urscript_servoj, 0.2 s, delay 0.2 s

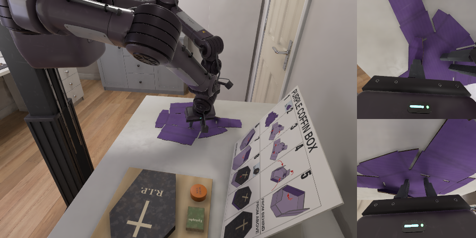R joints 82 22 -125 80 -25 18 56, 480 2 818, -7 53 -84, -99 -13 0, 38. L joints 83 12 -114 64 -64 5 -76, 541 77 838, 0 0 -100, -66 -75 0, 0. Torso joints 791. Base. Camera 388 -748 1320, 2 84 -54, 100 -3 -2
servoj([1.4293, 0.3850, -2.1801, 1.3922, -0.4341, 0.3163, 0.9780]) # right
rq_move(167) # right
servoj([1.4464, 0.2014, -1.9947, 1.1203, -1.1127, 0.0815, -1.3303]) # left
rq_move(255) # left
set_torso([0.791])
set_base([0.000, 0.000, 0.0000])

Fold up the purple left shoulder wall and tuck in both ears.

servoj([1.4191, 0.3760, -2.1854, 1.3805, -0.4338, 0.3112, 0.9760]) # right
servoj([1.4870, 0.2394, -1.9681, 1.1759, -1.1543, 0.0852, -1.2941]) # left
rq_move(162) # left
